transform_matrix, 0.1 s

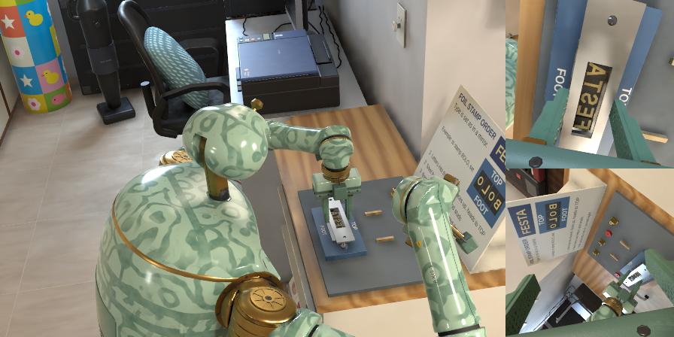R 504 -161 322, 53 53 -66, -68 -21 -71, 110. L 489 224 69, -1 0 -100, 97 -25 -1, 43. Camera -98 -987 1096, 25 80 -54, 93 -36 -10
right matrix: 0.513 -0.676 0.529 0.504 -0.821 -0.208 0.532 -0.161 -0.250 -0.707 -0.661 0.322; gripper: 0.110
left matrix: 0.245 0.969 -0.010 0.489 0.969 -0.246 -0.005 0.224 -0.007 -0.009 -1.000 0.069; gripper: 0.043

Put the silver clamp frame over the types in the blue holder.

right matrix: 0.513 -0.676 0.529 0.504 -0.821 -0.207 0.532 -0.161 -0.250 -0.707 -0.662 0.322
left matrix: 0.250 0.968 -0.005 0.489 0.968 -0.250 -0.007 0.224 -0.008 -0.003 -1.000 0.068; gripper: 0.033
